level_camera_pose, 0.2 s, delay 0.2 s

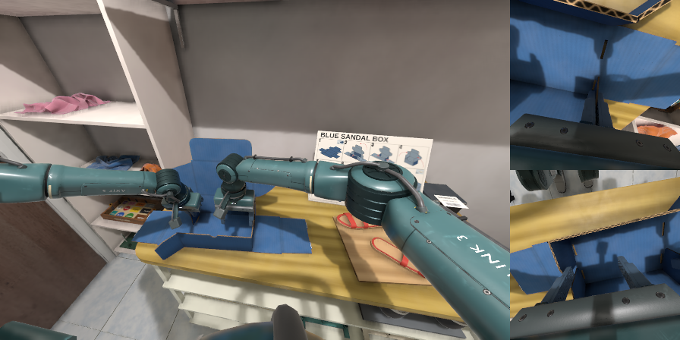R -59 452 358, 0 100 2, -100 0 8, 80. L -227 486 418, 2 95 32, -100 0 8, 2. Base. Head 9 35. Camera 541, 0 58 82, 100 0 0
R485613339500600502400500508080 L443622354502595532400500508002 B500500500 E500500

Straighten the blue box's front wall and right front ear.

R485605329500600501400500508040 L443624354503595530400500509000
